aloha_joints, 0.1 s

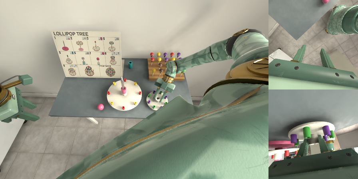R joints 58 68 -107 87 -62 66 -148, 260 -317 35, -31 67 -67, -91 -42 0, 31. L joints 103 47 -111 111 116 -88 -1, 432 219 233, 0 0 -100, -100 -2 0, 48. Torso joints 397. Base. Head -33 60. Camera 103 -37 638, 42 -28 -86, -55 -83 0
[1.797, 0.825, -1.941, 1.936, 2.023, -1.533, -0.009, 0.44, 1.007, 1.181, -1.867, 1.520, -1.086, 1.144, -2.582, 0.28, 0.397, 0.000, 0.000, 0.000, -0.583, 1.040]

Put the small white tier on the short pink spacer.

[1.796, 0.826, -1.941, 1.937, 2.023, -1.533, -0.009, 0.44, 1.098, 1.280, -1.850, 1.677, -1.155, 1.176, -2.454, 0.00, 0.397, 0.000, 0.000, 0.000, -0.580, 1.041]
